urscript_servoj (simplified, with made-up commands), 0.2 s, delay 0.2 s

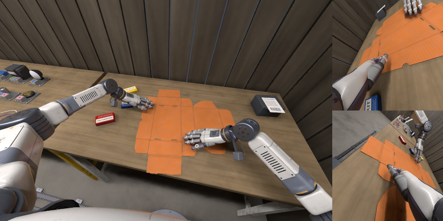R joints 25 40 -39 110 69 -72 -37, 441 -121 2, 0 0 -100, 18 98 0, 28, tips 56 104 75, 26 141 101, 5 153 102, -18 145 97, -39 120 88. L joints 59 48 -70 69 103 -55 -57, 616 279 2, 0 0 -100, -44 90 0, 28, tips 56 -104 74, 26 -141 101, 5 -153 101, -18 -145 98, -39 -121 88. Torso joints 680. Base. Camera 128 13 590, 66 11 -74, 17 -99 0
right: servoj([0.4401, 0.6969, -0.6811, 1.9245, 1.2080, -1.2605, -0.6523])
right: rq_move(180)
right: set_thumb([0.056, 0.104, 0.075])
right: set_index([0.026, 0.141, 0.101])
right: set_middle([0.005, 0.153, 0.102])
right: set_ring([-0.018, 0.145, 0.097])
right: set_little([-0.039, 0.120, 0.088])
left: servoj([1.0293, 0.8369, -1.2203, 1.2048, 1.8059, -0.9666, -1.0017])
left: rq_move(180)
left: set_thumb([0.056, -0.104, 0.074])
left: set_index([0.026, -0.141, 0.101])
left: set_middle([0.005, -0.153, 0.101])
left: set_ring([-0.018, -0.145, 0.098])
left: set_little([-0.039, -0.121, 0.088])
set_torso([0.680])
set_base([0.000, 0.000, 0.0000])

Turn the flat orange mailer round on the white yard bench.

right: servoj([0.4032, 0.7003, -0.6891, 1.8729, 1.2051, -1.2099, -0.7178])
right: set_thumb([0.054, 0.105, 0.075])
right: set_index([0.027, 0.143, 0.097])
right: set_little([-0.040, 0.122, 0.085])
left: servoj([0.9882, 0.7997, -1.2161, 1.1579, 1.7996, -0.9341, -1.0380])
left: rq_move(179)
left: set_thumb([0.056, -0.103, 0.074])
left: set_index([0.026, -0.144, 0.097])
left: set_middle([0.005, -0.153, 0.102])
left: set_little([-0.040, -0.122, 0.085])
set_base([0.000, 0.000, -0.0001])
